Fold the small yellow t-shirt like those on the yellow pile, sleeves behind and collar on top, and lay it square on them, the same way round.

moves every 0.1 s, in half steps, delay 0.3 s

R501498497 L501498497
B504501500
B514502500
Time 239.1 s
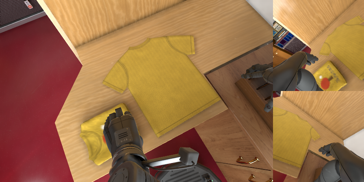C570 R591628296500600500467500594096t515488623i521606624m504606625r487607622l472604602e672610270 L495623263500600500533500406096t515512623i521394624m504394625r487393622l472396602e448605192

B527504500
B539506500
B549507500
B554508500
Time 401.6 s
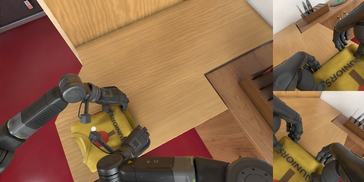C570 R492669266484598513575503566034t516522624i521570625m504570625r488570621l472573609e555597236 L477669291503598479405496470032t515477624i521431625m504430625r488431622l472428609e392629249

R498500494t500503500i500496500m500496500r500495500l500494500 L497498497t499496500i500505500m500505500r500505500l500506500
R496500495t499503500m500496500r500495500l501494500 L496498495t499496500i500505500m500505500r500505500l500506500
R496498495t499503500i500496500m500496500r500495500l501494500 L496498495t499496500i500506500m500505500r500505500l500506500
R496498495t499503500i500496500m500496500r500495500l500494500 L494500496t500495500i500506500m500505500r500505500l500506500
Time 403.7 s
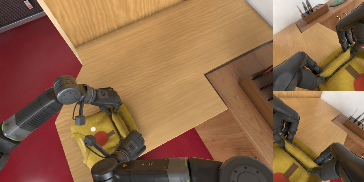C570 R489669263484598514575503566003t516535625i520554627m503553627r487548623l472549610e552598237 L473668290503598479405497470003t515465625i521447626m504447626r487453622l472451610e388629247

hold
hold
hold
hold
hold
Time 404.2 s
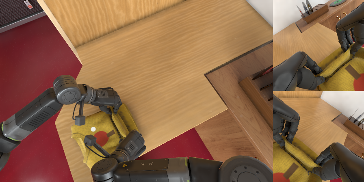C570 R489669263484598514575503566003t516536625i522554627m502553627r487548623l472549610e553598237 L473668290503598479405497470003t515465625i521447626m504447626r487453622l472451610e388629247

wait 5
R501498497501500502500 L502498499499500503500
R502494499498502505500 L502494499498500505500
R503488501495502509500 L504488500495498509500
R505482502494502511500 L507484501492498512500
R507480501494502516500 L510482504491498515500
R509482501492502516500 L512482503490498517500
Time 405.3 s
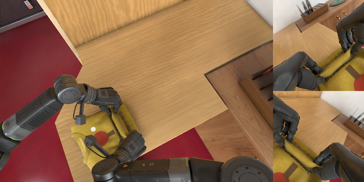C570 R490668263483598513575504566003t516536625i524554627m502552627r487548623l472549610e553598236 L473668290502598478405495470003t515465625i521447626m504447626r487453622l472451610e389629248

R512488502490502517500 L514488503490498517500
R512492503490504517500 L515492505492498516500
R513496505490504517500 L514496507493498518500
R514498507490502517500e536500483 L516496506491498519500
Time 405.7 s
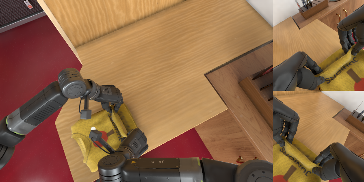C570 R490665264474596509575515564002t516536625i523553626m502552627r487548623l472549610e559597234 L474665291493596472406484469003t515465625i521447626m504447626r487453622l472451610e394625252

R516498506488502518500 L516496506491498519500
R516498508490502517500 L516498506493498518500
R516498506490502517500i496481492 L515500505493496518500
R515500505490502517500 L513500505493496518500
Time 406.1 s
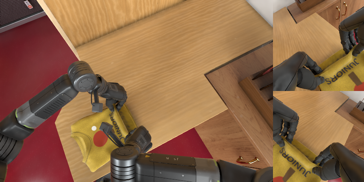C570 R492665265463593502574528561002t516535626i523553626m502552627r487548623l472549610e566598231 L477664292482592466409471469003t515465625i521448626m504447626r487453622l472451610e402622256

R515502505490502517500 L513502505493498518500
R516506506488502518500i499480491 L513504505493498518500
R513508505489502515500t504535484 L513508505492498516500
R510508504490504513500 L511508506493498514500
